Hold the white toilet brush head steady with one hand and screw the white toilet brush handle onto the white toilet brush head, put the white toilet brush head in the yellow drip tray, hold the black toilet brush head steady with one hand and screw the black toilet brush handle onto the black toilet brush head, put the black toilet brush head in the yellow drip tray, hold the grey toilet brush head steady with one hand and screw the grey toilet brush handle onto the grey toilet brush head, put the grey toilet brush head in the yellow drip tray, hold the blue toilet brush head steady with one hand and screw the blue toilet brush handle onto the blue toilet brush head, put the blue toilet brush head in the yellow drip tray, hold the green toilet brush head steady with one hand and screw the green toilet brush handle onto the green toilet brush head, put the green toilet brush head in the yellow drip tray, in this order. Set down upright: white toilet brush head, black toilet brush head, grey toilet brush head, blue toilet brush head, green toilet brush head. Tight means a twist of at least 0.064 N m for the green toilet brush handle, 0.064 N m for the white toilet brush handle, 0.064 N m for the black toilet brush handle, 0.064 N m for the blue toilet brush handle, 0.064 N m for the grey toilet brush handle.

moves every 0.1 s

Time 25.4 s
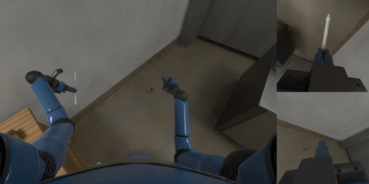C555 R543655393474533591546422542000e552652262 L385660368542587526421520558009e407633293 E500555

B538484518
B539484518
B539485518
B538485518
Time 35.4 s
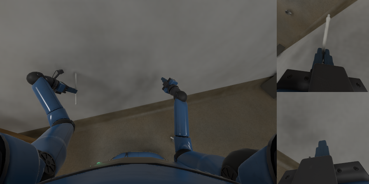C555 R543657393474533591546422542000e552652262 L385662368542587526421520558009e408633292 E500555

R500520500e500520500 L500520500e500520500
R500519500e500520500 L500520500e500520500
R500519499e500520500 L500519499e500520500
R500519499e500520500 L500519499e500520500
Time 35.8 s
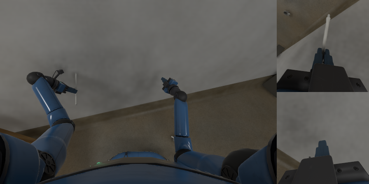C555 R543656393474533591546422542000e552653262 L385662368542587526421520558009e408634292 E500555

R500519500e500520500 L500519500e500520500
R500519500e500520500 L500519500e500520500
R500518500e500520500 L500517500e500519500
R500515500e500519501 L500514500e499519501
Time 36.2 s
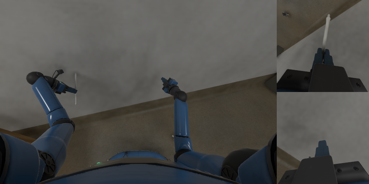C555 R543656393474533591546422542000e552652262 L385662368542587526421520558009e408633292 E500555

R500511500e500516501 L500511500e499515501
R500507500e500510500 L500507500e500510500
R500504500e500504500 L500504500e500504500
hold
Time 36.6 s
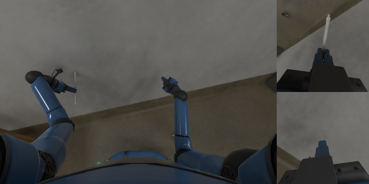C555 R543655393474533591546422542000e552652262 L385660368542587526421520558009e408633292 E500555

hold
hold
hold
R500501499 L500501500
R500504499e500505500 L500504500e500505500
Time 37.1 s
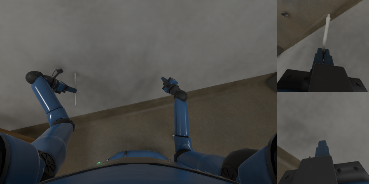C555 R543655393474533591546422542000e552652262 L385661368542587526421520558009e408632292 E500555

R500508500e500510500 L500509500e500510500
R500512500e500513501 L500512500e500513500
R500515500e500515500 L500514500e500515500
R500518500e500518500 L500518500e500518500
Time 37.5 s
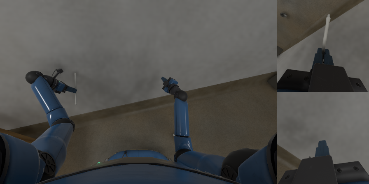C555 R543655393474533591546422542000e552651262 L385661368542587526421520558009e408632292 E500555

R500521500e500520500 L500521500e500520500
R500524500e500521499 L500524500e501521499
R500524500e500520499 L500524499e501521499
R500522500e500520499 L500522499e501520499
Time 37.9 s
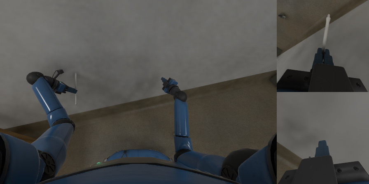C555 R543656393474533591546422542000e552651262 L385662368542587526421520558009e408632292 E500555

R500520500e500520500 L500520500e500520500
R500519500e500520500 L500519500e500520500
R501519500e500520500 L500519500e500520500
R501520500e500520500 L500520500e500520500
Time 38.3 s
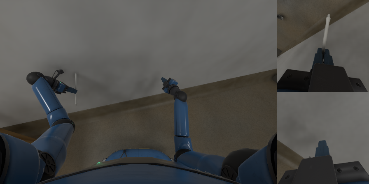C555 R543656393474533591546422542000e552651262 L385662368542587526421520558009e408632292 E500555

R500519499e500520500 L500519500e500520500
R500520500e500520500 L500519500e500520500
R500520500e500520500 L500519500e500520500
R500520500e500520500 L500520500e500520500
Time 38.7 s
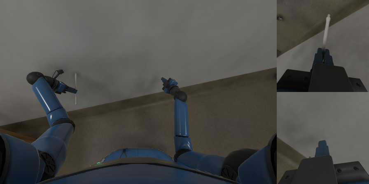C555 R543656393474533591546422542000e552651262 L385662368542587526421520558009e408632292 E500555

R500520500e500520500 L500520499e500520500
R500519500e500520500 L500519499e500520500
R500518500e500520500 L500518500e500520500
R500520500e500520500 L500520500e500520500
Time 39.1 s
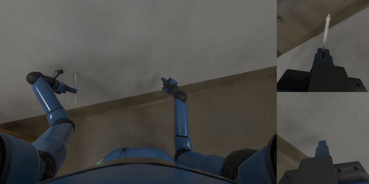C555 R543656393474533591546422542000e552651262 L385662368542587526421520558009e408632292 E500555

R500520500e500520500 L500520500e500520500
R500519499e500520500 L500519500e500520500
R500520499e500520499 L500520500e500520500
R500520500e500520500 L500520500e500520500
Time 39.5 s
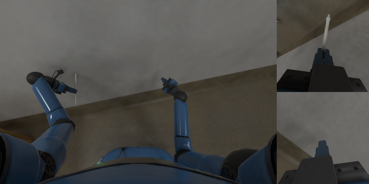C555 R543657393474533591546422542000e552651262 L385662368542587526421520558009e408632292 E500555

R500520500e500520500 L500520500e500520500
R500519500e500520500 L500519500e500520500
R500520500e500520500 L500519500e500520500
R500520500e500520500 L500520500e500520500
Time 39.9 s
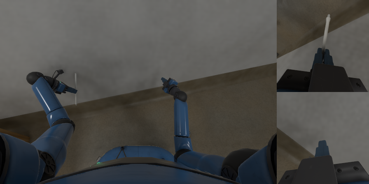C555 R543657393474533591546422542000e552651262 L385662368542587526421520558009e408632292 E500555

R500520500e500520500 L500520500e500520500
R500519500e500520500 L500519500e500520500
R500519500e500520500 L500519500e500520500
R500519500e500520500 L500519500e500520500
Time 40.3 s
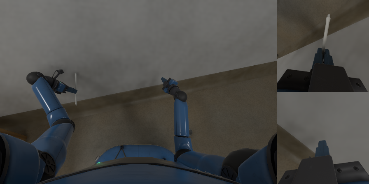C555 R543656393474533591546422542000e552651262 L385662368542587526421520558009e408632292 E500555

R500519500e500520500 L500519500e500520500
R500520500e500520500 L500520499e500520500
R500520500e500520500 L500519499e500520500
R500520500e500520500 L500520500e500520500
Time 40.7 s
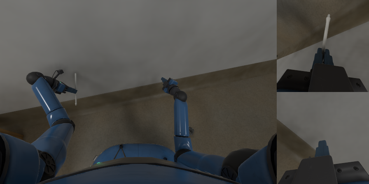C555 R543656393474533591546422542000e552651262 L385662368542587526421520558009e408632292 E500555

R500519499e500520500 L500519500e500520500
R500516499e500520500 L500516500e500519501
R500512500e500519501 L500512500e499518501
R500509500e500513501 L500509500e500513501
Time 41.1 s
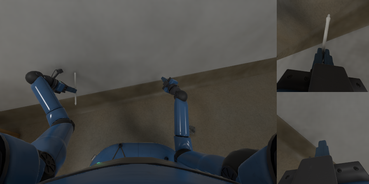C555 R543655393474533591546422542000e552651262 L385660368542587526421520558009e408632292 E500555

R500506500e500506500 L500505500e500506500
Re500502500 L500502500
hold
hold
hold
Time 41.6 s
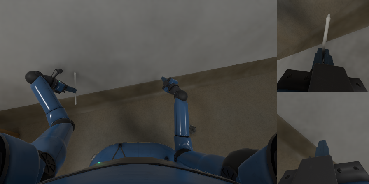C555 R543655393474533591546422542000e552652262 L385660368542587526421520558009e407632292 E500555

R502507499498501499540
R504516498495501498540
R507527496492502497540
R511538493488504496540
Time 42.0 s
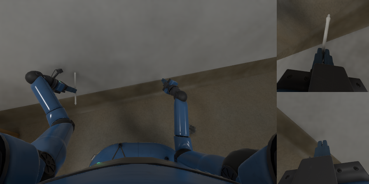C555 R545661392476540589545424547009e552652262 L385660368542587526421520558009e408633292 E500555

R514548489485505495537
R517553485483506493500
R520554482482506492500
R521552479482507492500
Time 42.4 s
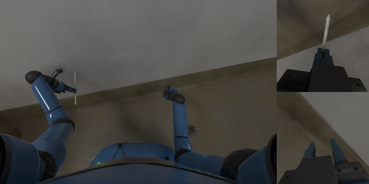C555 R552684386488563577542433561046e552652261 L385660368542587526421520558009e408633292 E500555

R522550475483508492500
R523548472483508492500
R525545470482509491500
R527542468482509490500
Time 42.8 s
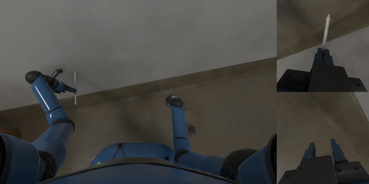C555 R563706374506581558543446572046e552652261 L385660368542587526421520558009e408633292 E500555

R528539464483509489500
R528536462483510488500
R529532459483510488500
R531528457484510487500
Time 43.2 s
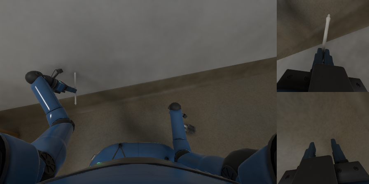C555 R576723357528590532546458578046e552652260 L385660368542587526421520558009e408633292 E500555

R532524454484510485500
R531519454484510484500
R528513458486509484500
R524508464489508485500
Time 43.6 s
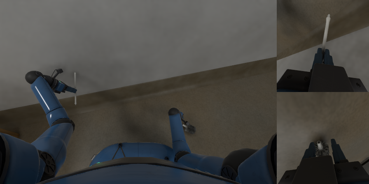C555 R588731339549587509548465580046e552652259 L385660368542587526421520558009e408633292 E500555

R517504474492505489500
R510501485495503494500
R504500493498502497500
hold
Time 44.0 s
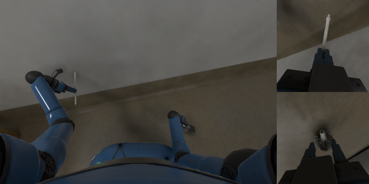C555 R595732329561579496549466580046e552652259 L385660368542587526421520558009e408633292 E500555

hold
hold
R502504501
R504508502
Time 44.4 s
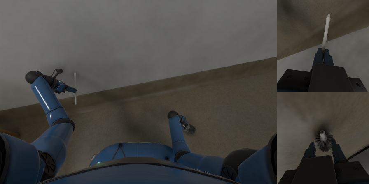C555 R595734329561579496549466580046e552652260 L385660368542587526421520558009e408633293 E500555

R505511503
R506513504
R506513503
R505511502
